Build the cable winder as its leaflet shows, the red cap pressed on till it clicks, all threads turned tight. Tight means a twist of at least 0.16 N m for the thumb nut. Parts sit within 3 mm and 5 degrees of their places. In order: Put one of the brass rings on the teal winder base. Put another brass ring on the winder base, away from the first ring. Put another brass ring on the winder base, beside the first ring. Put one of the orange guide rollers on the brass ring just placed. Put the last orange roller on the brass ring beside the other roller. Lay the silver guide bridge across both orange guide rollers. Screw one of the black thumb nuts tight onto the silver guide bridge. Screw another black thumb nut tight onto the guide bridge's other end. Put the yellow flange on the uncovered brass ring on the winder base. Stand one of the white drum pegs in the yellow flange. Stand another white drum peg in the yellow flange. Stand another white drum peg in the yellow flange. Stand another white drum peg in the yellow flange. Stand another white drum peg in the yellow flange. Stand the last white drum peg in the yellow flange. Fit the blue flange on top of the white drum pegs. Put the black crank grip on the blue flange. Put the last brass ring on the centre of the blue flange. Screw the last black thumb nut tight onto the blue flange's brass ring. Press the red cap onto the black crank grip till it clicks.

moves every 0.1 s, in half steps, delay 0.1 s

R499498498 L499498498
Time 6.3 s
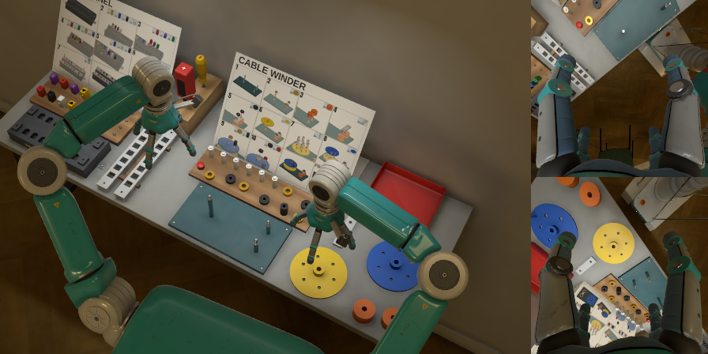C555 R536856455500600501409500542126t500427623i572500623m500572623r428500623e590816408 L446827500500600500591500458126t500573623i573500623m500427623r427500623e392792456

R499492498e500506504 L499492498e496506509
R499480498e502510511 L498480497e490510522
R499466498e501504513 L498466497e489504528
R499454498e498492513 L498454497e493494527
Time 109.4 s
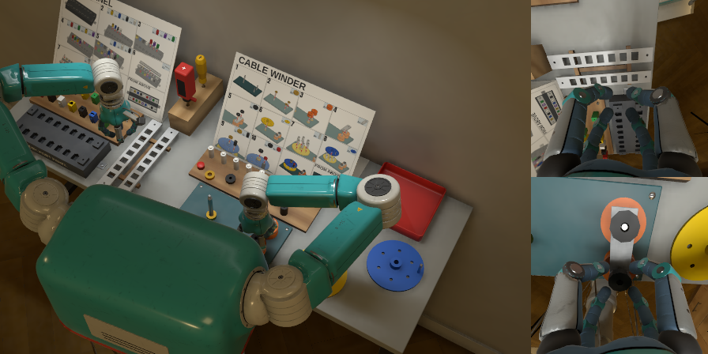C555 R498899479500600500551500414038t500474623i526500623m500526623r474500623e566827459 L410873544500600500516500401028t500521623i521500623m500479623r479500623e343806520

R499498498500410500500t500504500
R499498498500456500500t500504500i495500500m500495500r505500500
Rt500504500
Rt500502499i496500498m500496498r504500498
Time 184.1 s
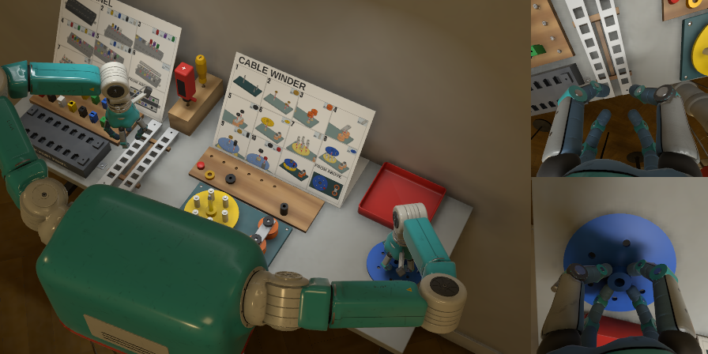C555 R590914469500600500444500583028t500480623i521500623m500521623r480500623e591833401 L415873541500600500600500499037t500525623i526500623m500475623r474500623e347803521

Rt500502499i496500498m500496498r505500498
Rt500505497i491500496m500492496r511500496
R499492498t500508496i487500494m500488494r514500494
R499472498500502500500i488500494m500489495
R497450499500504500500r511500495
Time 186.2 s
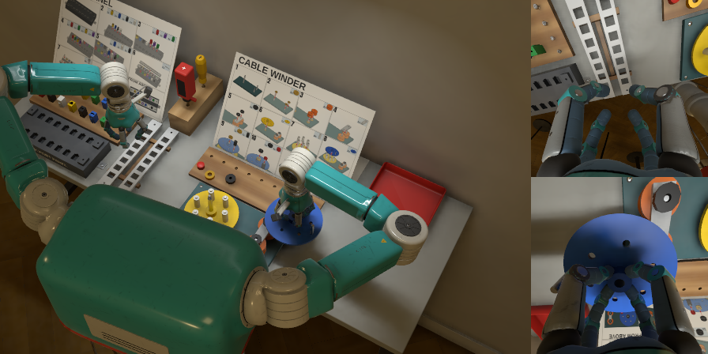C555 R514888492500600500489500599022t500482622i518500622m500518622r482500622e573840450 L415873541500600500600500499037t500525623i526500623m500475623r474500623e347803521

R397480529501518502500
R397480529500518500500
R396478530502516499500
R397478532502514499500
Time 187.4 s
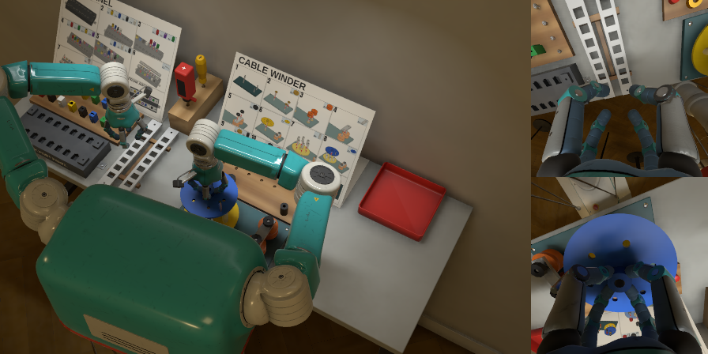C555 R468884506500600500510500600022t500482622i518500622m500518622r482500622e534839476 L415873541500600500600500499037t500525623i526500623m500475623r474500623e347803521

Ri484499492m501485493r517499491
R502502499i484499492m501485493r517499491
R500506500499502498500i484499492m502485493r517499491e498498501
R500508500i484499492m502485493r517499491e498498501
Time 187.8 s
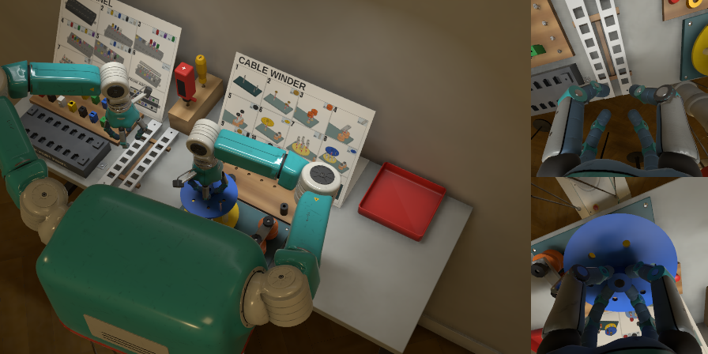C555 R468885506500600500510500600022t500482622i518500622m500518622r483500622e534839476 L415873541500600500600500499037t500525623i526500623m500475623r474500623e347803521

R499506498500500500500i484499492m502485493r517499491
R501508497i484499492m502485493r517499491
R499508498i484499492m502485493r517499491
R499508498i484499492m502485493r517499491
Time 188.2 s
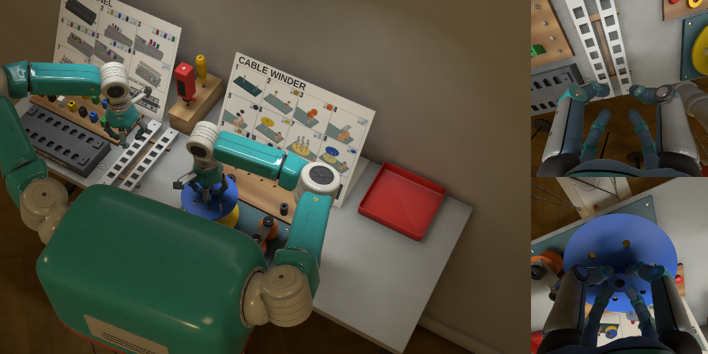C555 R468887506500600499510501599022t500482622i518500622m500518622r483500622e534840476 L415873541500600500600500499037t500525623i526500623m500475623r474500623e347803521

R499506498i484499492m502485493r517499491
R499508498i484499492m502485493r517499491
R499508498i484499492m502485493r517499491
R499508498i484499492m502485493r517499491
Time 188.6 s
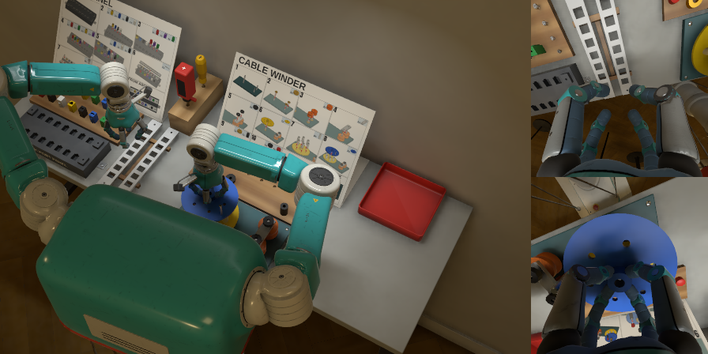C555 R468889506500600499510501599022t500482622i518500622m500518622r483500622e534841475 L415873541500600500600500499037t500525623i526500623m500475623r474500623e347803521

R499508498i484499492m502485493r517499491
R501508497i484499492m502485493r517499491
R501508497i484499492m502485493r517499491
R499506498i484499492m502485493r517499491
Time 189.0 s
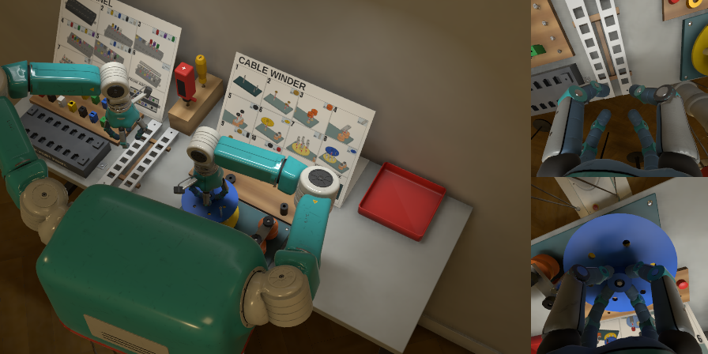C555 R468892506500600499510501599022t500482622i518500622m500518622r483500622e534843475 L415873541500600500600500499037t500525623i526500623m500475623r474500623e347803521

R499506498i484499492m502485493r517499491
R499508498i484499492m502485493r518499491
R499508498i484499492m502485493r518499491
R499508498i484499492m502485493r518499491
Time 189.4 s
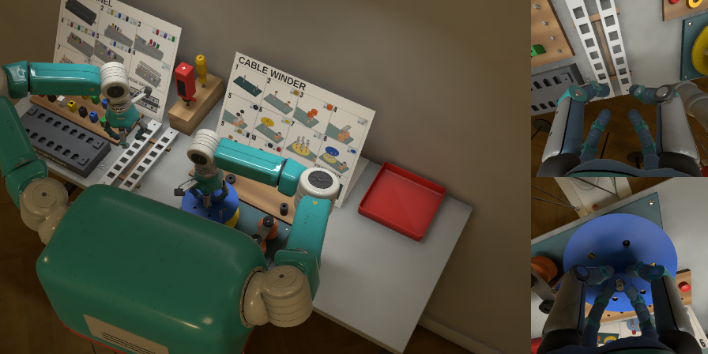C555 R468894506500600499510501599022t500482622i518500622m500518622r483500622e533844475 L415873541500600500600500499037t500525623i526500623m500475623r474500623e347803521

R499508498i484498492m503485493r517499491
R501508497i484498492m503485493r517498491
R501506497i484498492m503485493r518498491
R499502498i484498492m503485493r518498491
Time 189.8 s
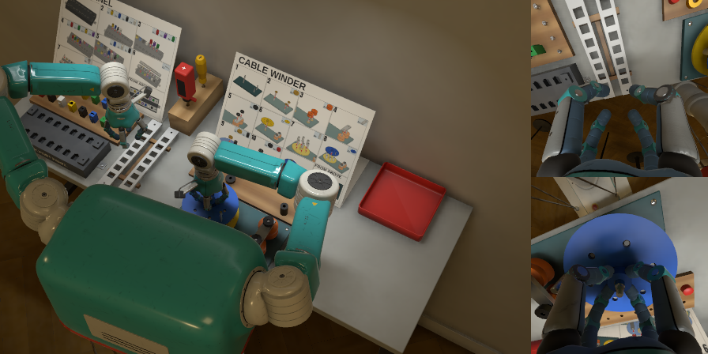C555 R468897506500600499510501599022t500482622i518500622m500518622r483500622e534845474 L415873541500600500600500499037t500525623i526500623m500475623r474500623e347803521

R499500498i484498492m503485493r517498491
Ri484498492m503485493r517498491
Ri484498492m503485493r517498491
Rt500508496i488499494m502489495r513499493
Rt500503499i496500498m501496498r505500498
R499496498t500499500i501500500m500501500r499500500
Rt500498500i502500500m500502500r498500500
R500492500t500497500i503500500m500503500r497500500
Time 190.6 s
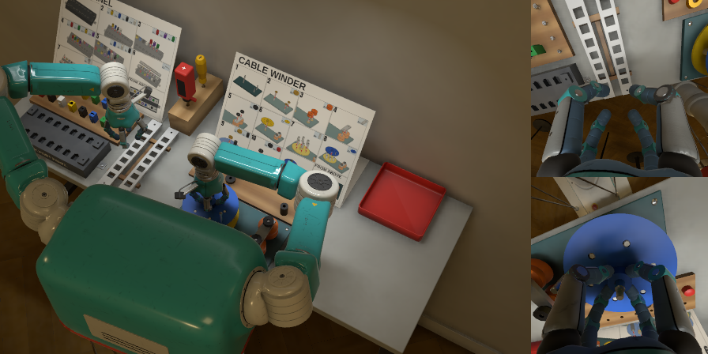C555 R468897506500600499510501599025t500481622i520500622m500519622r481500622e533845474 L415873541500600500600500499037t500525623i526500623m500475623r474500623e347803521

R500472500t500496500i504500500m500504500r496500500
R502452499t500501500i499500500m500499500r501500500
R508444498t500501500i499500500m500499500r499500500
R521448500t500501500i499500500m500500501
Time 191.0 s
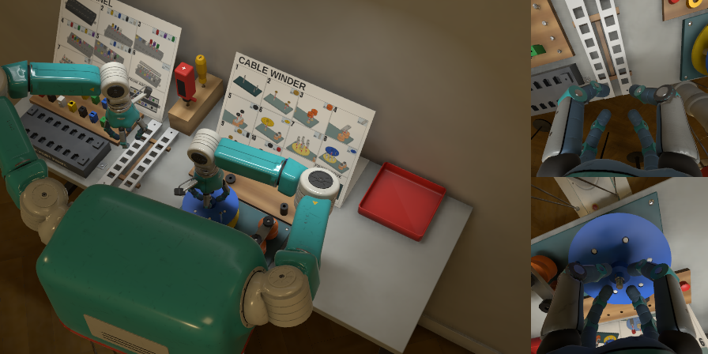C555 R468890506500600499510500599030t500478622i522500622m500522622r479500622e534841475 L415873541500600500600500499037t500525623i526500623m500475623r474500623e347803521

R548474501t500499501i501500501r498500501
R576502501
R592522502t500499501m500501500
R598530503t500499500
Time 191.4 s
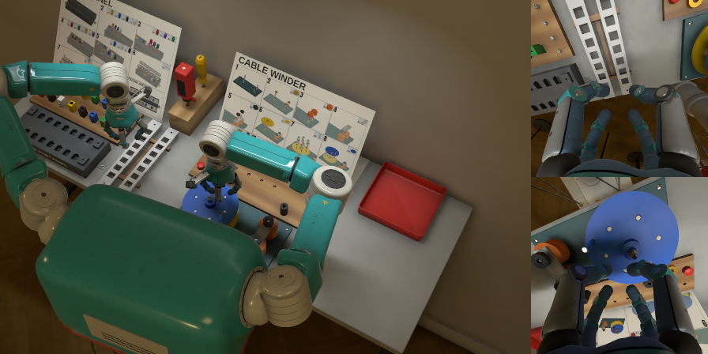C555 R481887506500600500510500599030t500478623i522500623m500522623r478500623e546841471 L415873541500600500600500499037t500525623i526500623m500475623r474500623e347803521

R599534502e573510455
R599534502e568506453
R598534503
R593536503
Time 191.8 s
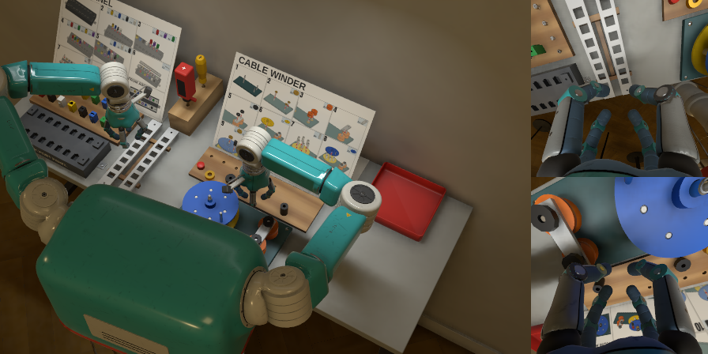C555 R503895508500600500510500599031t500477623i523500623m500522623r477500623e561843461 L415873541500600500600500499037t500525623i526500623m500475623r474500623e347803521

R574534502
R550530500503500501500
R525516500
hold
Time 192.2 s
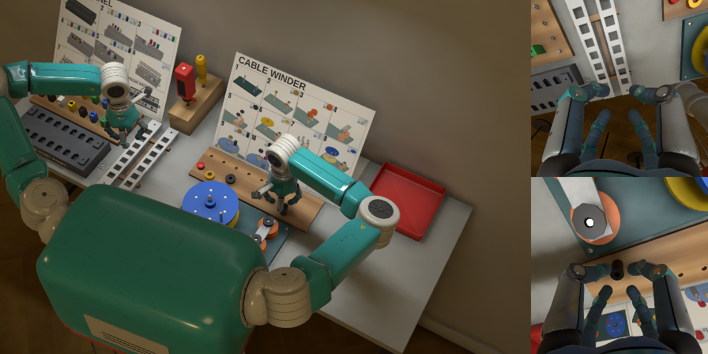C555 R517902508500600500510500599031t500477623i523500623m500522623r477500623e567846455 L415873541500600500600500499037t500525623i526500623m500475623r474500623e347803521

hold
hold
R498510501
R498524501t500504500i496500500m500496500r505500500
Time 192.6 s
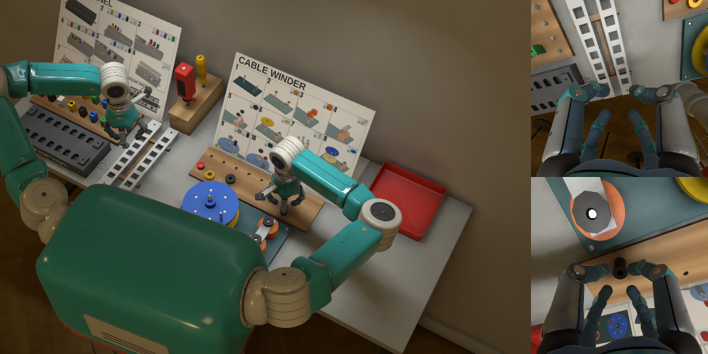C555 R517903509500600501510499599031t500477623i523500623m500522623r477500623e567846455 L415873541500600500600500499037t500525623i526500623m500475623r474500623e347803521

R497528499t500505500i495500500
R497524499i495500500m500495500r506500500
R499514498t500505500i495500500m500495500r506500500
Rt500504500i495500500m500495500
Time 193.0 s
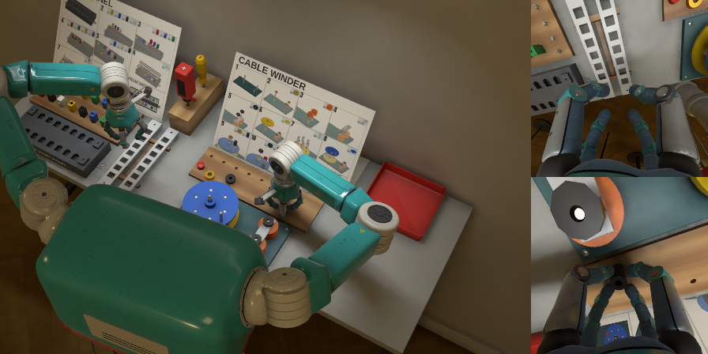C555 R517909509500600500510500599022t500482623i518500623m500518623r483500624e566849454 L415873541500600500600500499037t500525623i526500623m500475623r474500623e347803521

Rt500503499i495500498m500496498r505500498
Rt500506497i490500495m500491496r511500495
R499494498t500509494i485500491m500486492r515500491
R493476495t500509495i486500492
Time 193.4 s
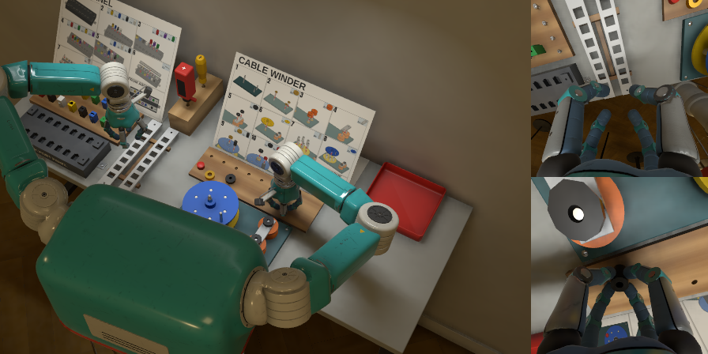C555 R517909509500600500510500599017t500485622i515500623m500515622r485500623e566849454 L415873541500600500600500499037t500525623i526500623m500475623r474500623e347803521

R482456492i486500493m500486493r515500492
R459442484t500509496i486500493
R434436475
R422440470
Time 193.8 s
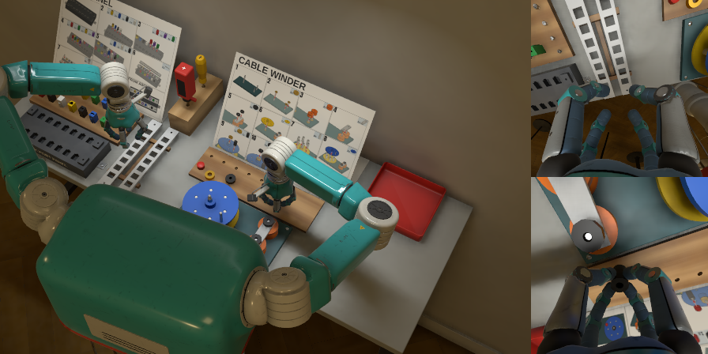C555 R508898506500600501510499599016t500485622i515500622m500515622r486500622e564845458 L415873541500600500600500499037t500525623i526500623m500475623r474500623e347803521

R415446467
R414446465e458478539
R414446465
R415450467
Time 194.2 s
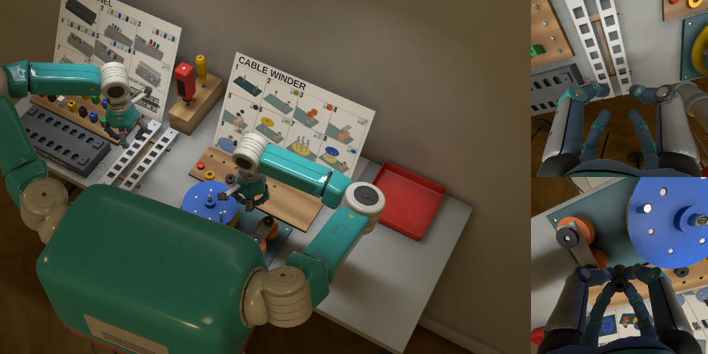C555 R490886498500600501510499599016t500485622i515500622m500515622r486500622e555841466 L415873541500600500600500499037t500525623i526500623m500475623r474500623e347803521

R419456469
R435476474
R455496481
R478502489
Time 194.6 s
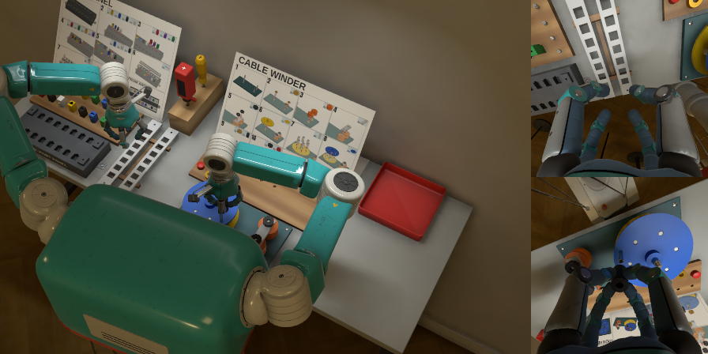C555 R476881493500600500510500599016t500485622i515500622m500515622r486500622e545839472 L415873541500600500600500499037t500525623i526500623m500475623r474500623e347803521

hold
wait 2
R501500497
R504502498
R504506498
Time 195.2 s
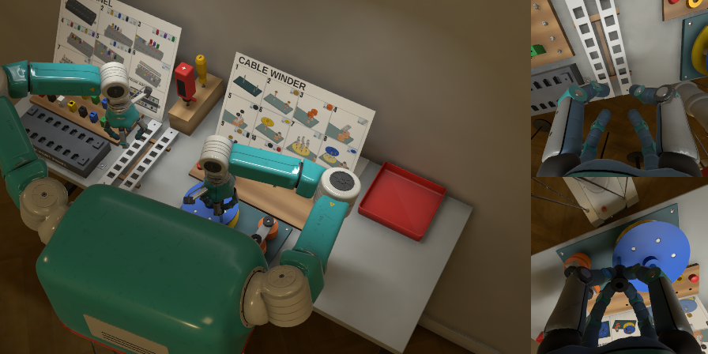C555 R475882492500600500510500599016t500485622i515500622m500515622r486500622e545840472 L415873541500600500600500499037t500525623i526500623m500475623r474500623e347803521

R502506499
R499506498
R499506498
R499506498
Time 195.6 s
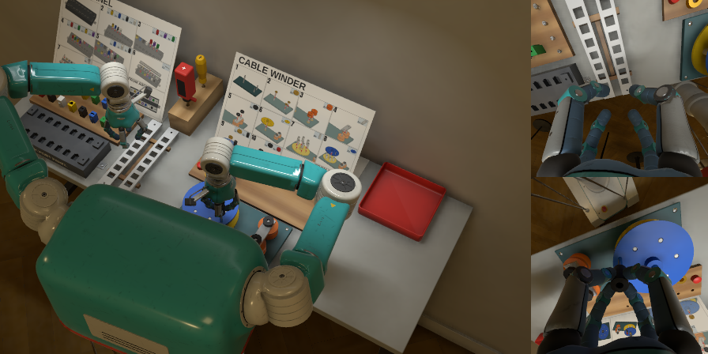C555 R476884492500600500510500599016t500485622i515500622m500515622r486500622e545841471 L415873541500600500600500499037t500525623i526500623m500475623r474500623e347803521

R500506500
hold
R499500498
hold
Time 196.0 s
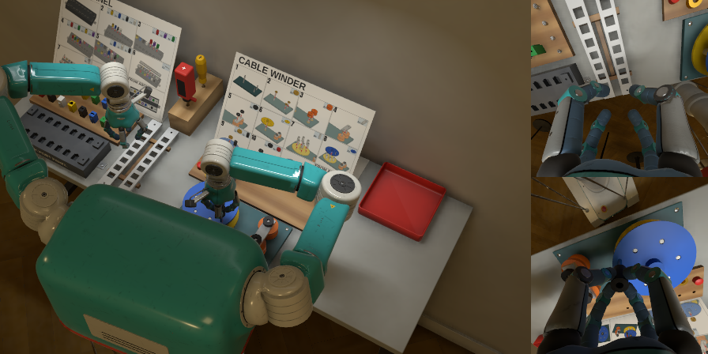C555 R476885492500600500510500599016t500485622i515500622m500515622r486500622e545841471 L415873541500600500600500499037t500525623i526500623m500475623r474500623e347803521

hold
hold
R499516498
R499534498t500507497i489500495m500490495r511500495
R501536497t500502499i496500499m500496499r504500499
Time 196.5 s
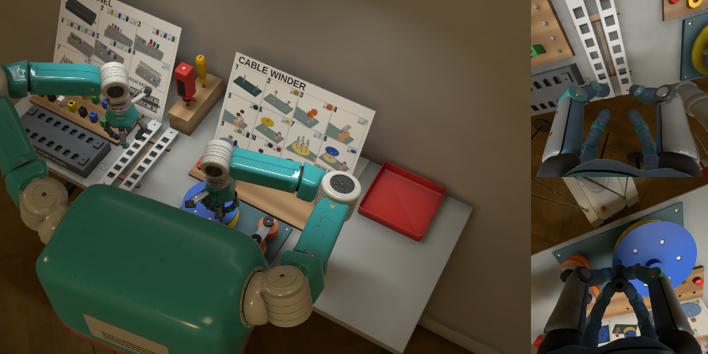C555 R476888492500600500510500599016t500485622i515500622m500515622r486500622e545844471 L415873541500600500600500499037t500525623i526500623m500475623r474500623e347803521

R499528498t500499500i501500500m500501500r499500500
R499516498t500498500i502500500m500502500r498500500
Rt500497499i503500499m500503499r497500499
Rt500496500i504500500m500504500r496500500
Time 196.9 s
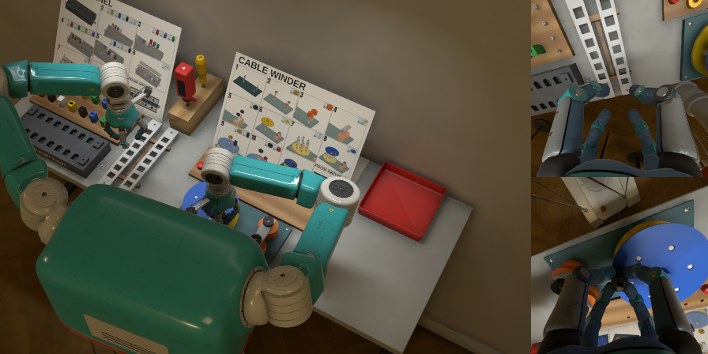C555 R476894492500600500510500599020t500483623i517500623m500517622r484500623e545846470 L415873541500600500600500499037t500525623i526500623m500475623r474500623e347803521

Rt500497500i503500500m500503500r497500500
R499494498i503500500r496500500 L502498499500496500500
R500476500t500498500i502500500m500502500r497500500 L520508498500474500500
R504454498t500498501m500502501 L539520497500448500500
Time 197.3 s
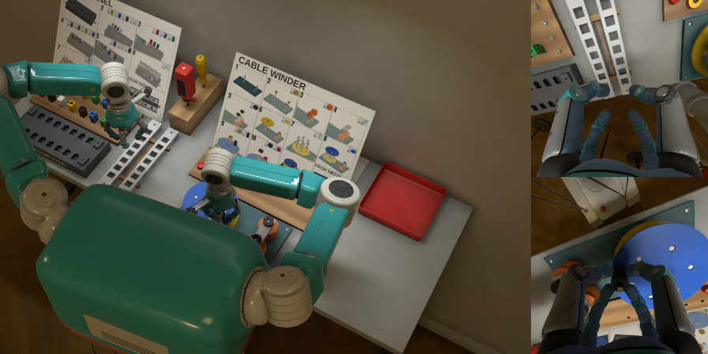C555 R476893492500600500510500599026t500480622i520500622m500520622r480500623e545845470 L415873541500600500600500502037t500525623i526500623m500475623r474500623e349803522

R520446491i502500501m500502501 L548526496500426500500
R543448483e543464488 L548526496500412500500
R570462473e567452472 L545524496500406500500
R586472466e582458455 L544522496503404501500
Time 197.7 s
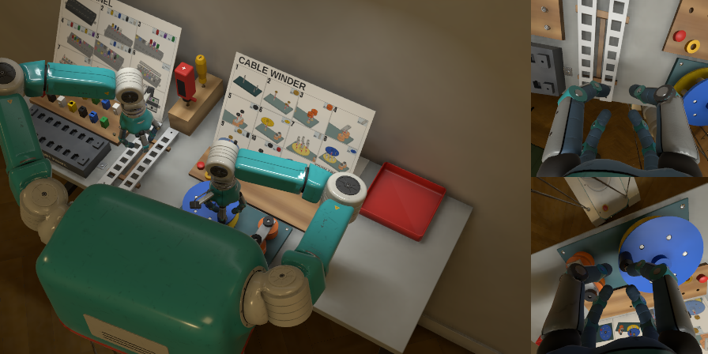C555 R482883490500600501510500599030t500478623i522500623m500522623r478500623e554837467 L425879540500600500583500556037t500525623i526500623m500475623r474500623e359806527

R593480462 L544520496503406501500
R597484460 L544522496500406500500e547506515
R595486461499498498500 L547524495500406500500
R595486461 L554528495500410500500
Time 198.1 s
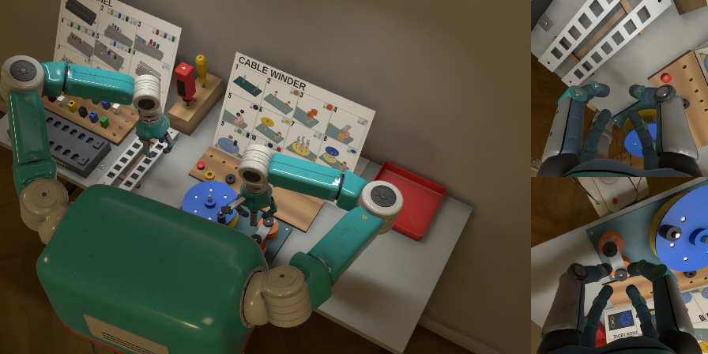C555 R503879482499600501510499599030t500478623i522500623m500522623r478500623e572833452 L435884540500600500526500597037t500525623i526500623m500475623r474500623e369808531

R596486463 L571538495502436499500
R596486463 L586548494502462499500
R595486461 L595554491
R593486462 L592554493500496500500
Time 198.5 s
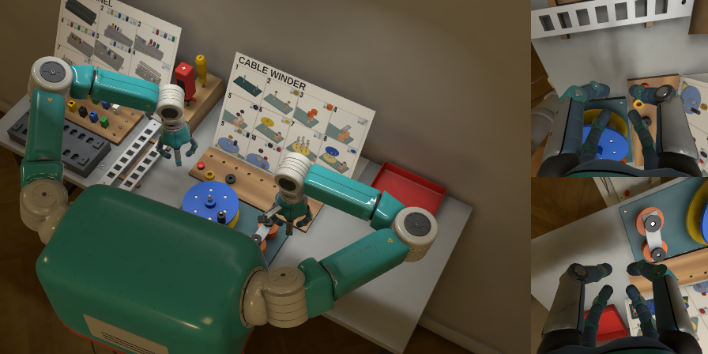C555 R524876474500600500510500600030t500478623i522500623m500522623r478500623e586828431 L452894539500600500485500599037t500525623i526500623m500475623r474500623e387815534

R593484462 L574548493
R590484464 L552540494
R575488470 L526522497
R555492476
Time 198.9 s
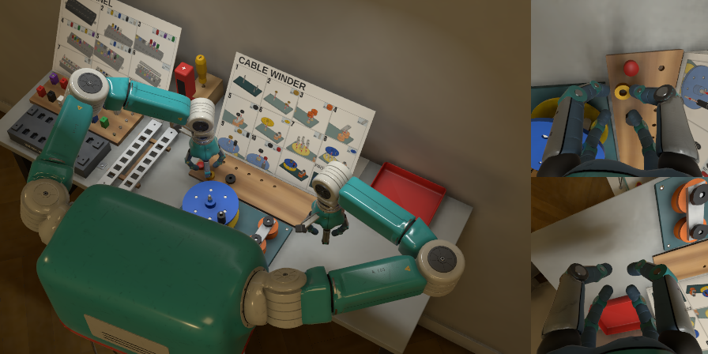C555 R546873466500600500510500600030t500478623i522500623m500522623r478500623e591821409 L467905538500600500484500599037t500525623i526500623m500475623r474500623e400823533

R529494486
hold
hold
hold
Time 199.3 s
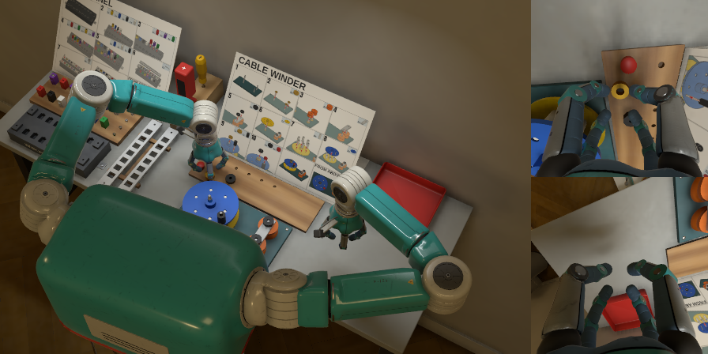C555 R550873464500600500510500600030t500478623i522500623m500522623r478500623e591819404 L467905538500600500484500599037t500525623i526500623m500475623r474500623e400823533

L500514500
L500530500t500496500i496500500m500505500r504500500
L498536501i495500500r505500500
L498530501t500496500m500506500
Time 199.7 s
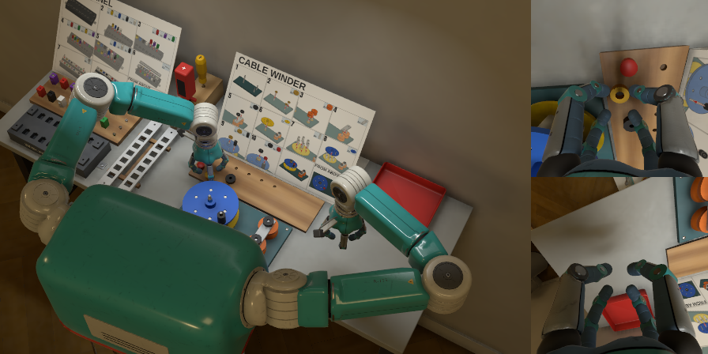C555 R550873465500600500510500600030t500478623i522500623m500522623r478500623e591819404 L467909539500600500484500599034t500524623i524500623m500476623r475500623e401827533

L499518498t500496500i495500500m500505500r505500500
Lt500499500i499500500m500502499r501500500
Lt500496499i494500498m500507498r506500498
Lt500493497i489500495m500512495r511500495
